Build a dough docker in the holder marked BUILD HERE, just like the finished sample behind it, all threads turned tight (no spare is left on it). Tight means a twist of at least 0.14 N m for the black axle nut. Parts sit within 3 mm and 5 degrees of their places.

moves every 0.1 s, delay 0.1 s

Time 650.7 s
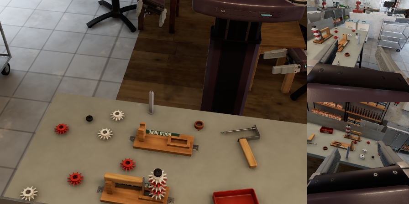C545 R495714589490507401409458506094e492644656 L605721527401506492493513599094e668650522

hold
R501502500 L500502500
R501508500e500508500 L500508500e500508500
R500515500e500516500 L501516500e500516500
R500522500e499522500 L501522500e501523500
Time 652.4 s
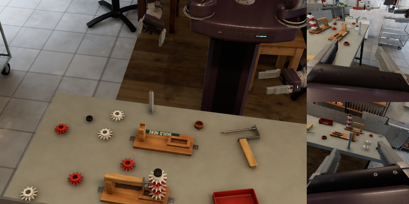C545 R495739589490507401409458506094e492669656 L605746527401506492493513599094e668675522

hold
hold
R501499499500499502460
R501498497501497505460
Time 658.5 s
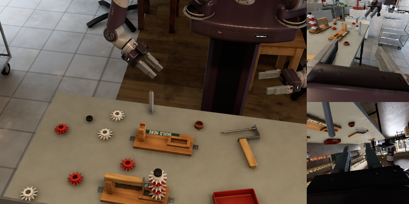C545 R504743536574552457549503587038e486650573 L605747527401506492493513599094e668676522

R509502488489486508500
R510501488489486508500
R510501488489486508500
R510502488489487507500
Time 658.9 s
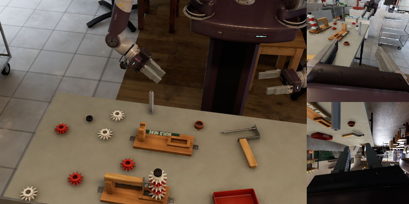C545 R508744531575555464528522593038e489651567 L605747527401506492493513599094e668676522

R510502488488486507500
R510502488488486507500
R510502487489486507500
R510502487489487507500
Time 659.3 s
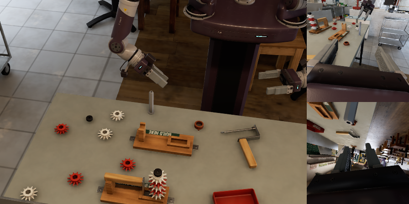C545 R512745526576557470508538592038e492651562 L605747527401506492493513599094e668676522

R510502488489487508500
R510501488488486507500
R510501488488486507500
R512501488488486506500
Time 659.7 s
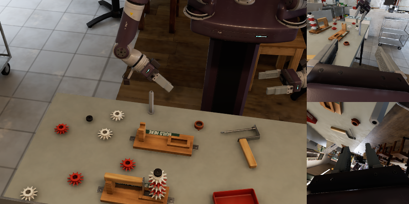C545 R517747519575561477482554582038e497652556 L605747527401506492493513599094e668676522

R514501488489486505500
R515500489489485504500
R515500489488486504500
R515500489488486504500
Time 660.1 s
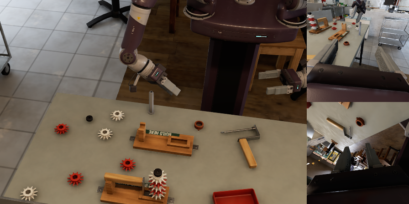C545 R522747514575564483461564566038e502652551 L605747527401506492493513599094e668676522

R515500489488485505500
R515501489488485505500
R514501490489487504500
R509500494494492502500
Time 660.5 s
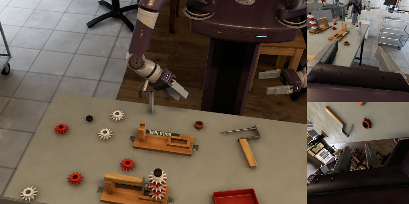C545 R529748509574567488444570543038e508653547 L605747527401506492493513599094e668676522

hold
R500499501499500500500
hold
hold
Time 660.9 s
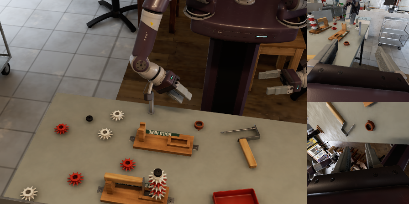C545 R530748508573567489441571538038e508653546 L605747527401506492493513599094e668676522

R506499496495494502500
R512500491491488503500
R515501489489485504500
R516500489488485504500
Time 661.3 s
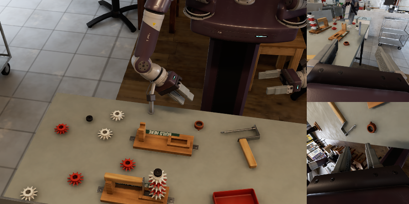C545 R533748505572568491435572525038e512653544 L605747527401506492493513599094e668676522

R517499490488485504500
R518499492488485503500
R520499492488485502500
R520499492489485501500
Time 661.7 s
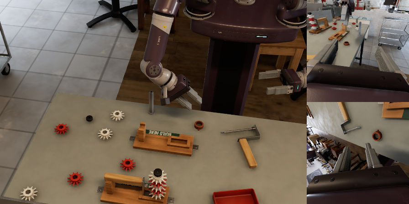C545 R541748500570571495429570496038e518653541 L605747527401506492493513599094e668676522

R520499493489485502500
R520499493488485502500
R520499492488485502500
R520499492488484501500
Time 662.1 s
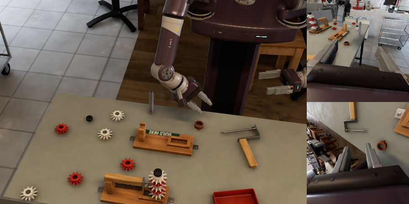C545 R550748497569573499431565468038e524653538 L605747527401506492493513599094e668676522

R520499493489485501500
R520499493489485502500
R520499493488485502500
R520500493488485502500
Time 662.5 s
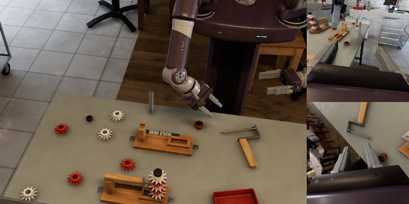C545 R558748493566575502439556443038e531654536 L605747527401506492493513599094e668676522

R520504494489485502500
R522509496489484502500
R523513497489484502500
R523515499489484503500
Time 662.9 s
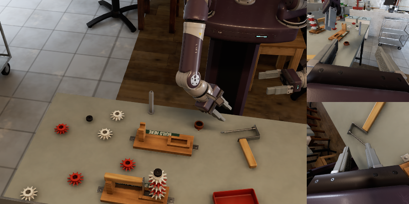C545 R568751490563577505454543422038e538657533 L605747527401506492493513599094e668676522

R523515499489484502500
R523516499489484501500
R524516498489484501500
R524516499489484500500
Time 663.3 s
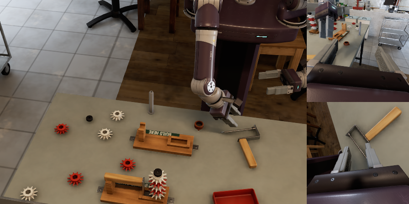C545 R578759489559580507474528407038e546662531 L605747527401506492493513599094e668676522

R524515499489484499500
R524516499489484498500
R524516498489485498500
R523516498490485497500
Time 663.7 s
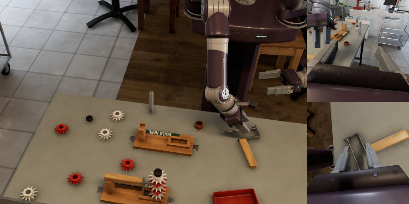C545 R589766488558581509498512401038e552670529 L605747527401506492493513599094e668676522

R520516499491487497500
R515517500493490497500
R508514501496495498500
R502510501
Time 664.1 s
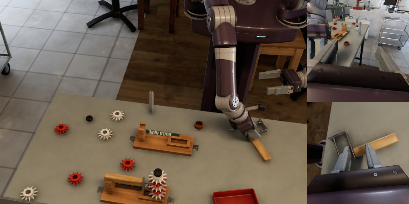C545 R597773487559580510516501401038e556678528 L605747527401506492493513599094e668676522

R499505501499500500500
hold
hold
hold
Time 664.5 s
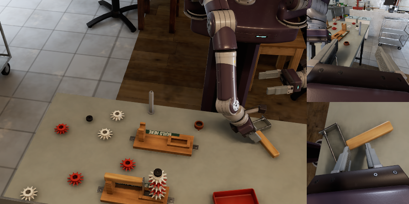C545 R597775487559580510516500401038e556679528 L605747527401506492493513599094e668676522

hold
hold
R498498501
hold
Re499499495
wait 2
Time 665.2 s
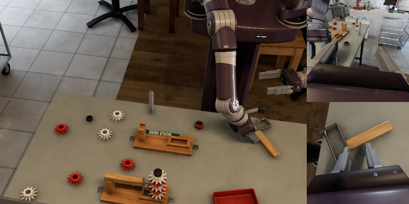C545 R597775487559580510516500401038e556678528 L605747527401506492493513599094e668676522

R499496501 L505499500500497500500
R500491502 L512499498500494500500
R505486507500497500500 L525499494500489500500
R512484513500493500500 L536499491500485500500
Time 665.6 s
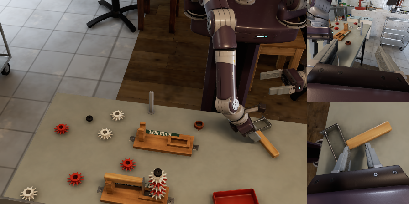C545 R597773487559580510516500401038e557675528 L609747526401506486487513598094e675676525

R522489522500488500500 L542499489500482500500
R529497527500485500500 L544499489500481500500
R528505526500485500500 L544499489500480500500
R521510522500487500500 L542500489500481500500
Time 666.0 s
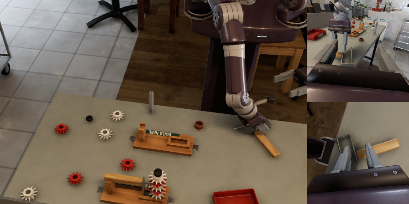C545 R607770496556580520534500406038e565674530 L628747521409506460461513591094e692676538

R511510513 L532500492500486500500
R504509506500497499500 L520499495500491499500
R500505502 L509499497500495499500
hold
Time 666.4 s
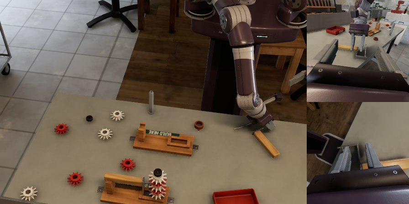C545 R612774501554580526543500410038e567677530 L640747518417507444445513582094e698675544

L500499501
hold
hold
hold
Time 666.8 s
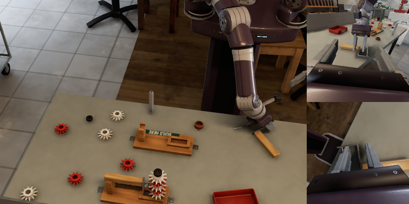C545 R612775501554580525543500410038e567677530 L641747518418507443444513582094e698675544

L498498502
hold
hold
R499499501
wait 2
R499501501
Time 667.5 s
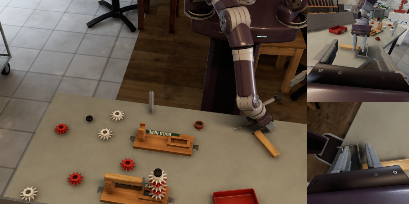C545 R612775501554580525543500410038e567677530 L640746518418507443444513582094e698675545

R499504501
R499508502
R499511502
R499510502
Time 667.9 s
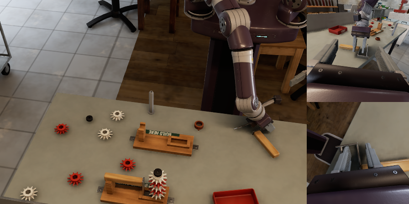C545 R612778501554580526543500410038e567680530 L640746518418507443444513582094e698675545

R499507501
R499504501
hold
hold
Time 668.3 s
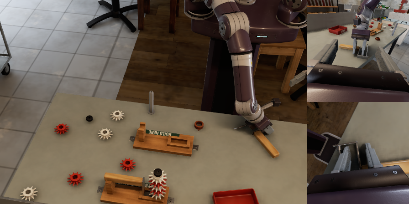C545 R612780501554580525543500410038e567683529 L640746518418507443444513582094e698675545

R499499501500500500462 L498497502498501499460
R499498501 L496495502496503497460
R499496501 L494491502492505494460
R499493501 L492488502489507492485
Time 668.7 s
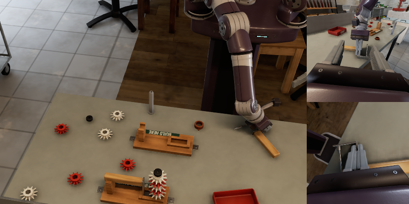C545 R612780501554580526543500410004e567682529 L639745518416507446448521583054e697673544

R499485501499501500500 L490486502487508491500
R498478501499503501500 L490485503487509490500
R495476500499506503500 L490484504487510490500
R492480499500510505500 L491485503487509490500
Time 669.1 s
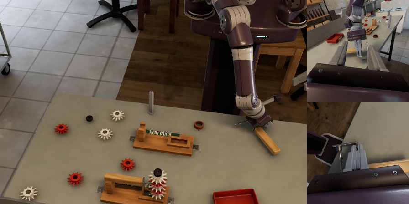C545 R611773501554581522538500408004e567673531 L635739519411510456464543583050e692665541

R489484498500514506500 L491486503486509490500
R487487497500516507500 L491486502486509490500
R486489498501517507500 L491485502487510490500
R486489498501517508500 L491485503487510490500
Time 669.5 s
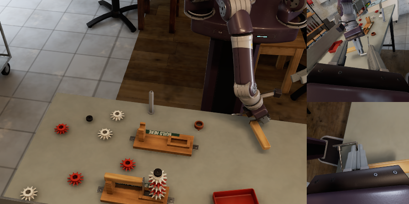C545 R606767500550586511516504401004e565663534 L632733519408516466483563576050e686655540

R486489499501517508500 L491486503486509491500
R486489499502517508500 L491486503486509492500
R486489499502517507500 L492486503485510492500
R486489499502517507500 L492486503485511493500
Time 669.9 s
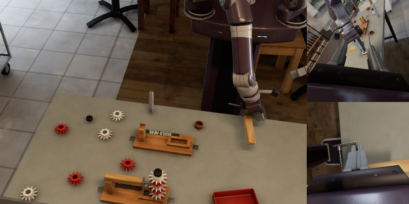C545 R600763499542591502490507401004e565655537 L628727520406522474502579562050e680646541

R486490499503518507500 L492485503485511494500
R486490499504518507500 L493485503486511494500
R486489500505517507500 L493486503486511494500
R486489500505517506500 L493486503485511494500
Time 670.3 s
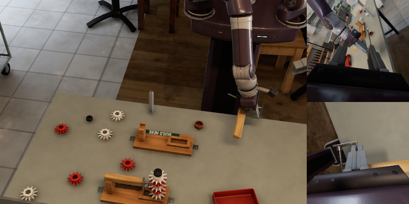C545 R594759498533594498463511408004e564649539 L625721521405527485518589542050e673639542

R486489501505517506500 L492486503485511495500
R487489501505517505500 L493486503485510495500
R487489500506517505500 L493486503485510494500
R486489501507517505500 L493487502486511494500
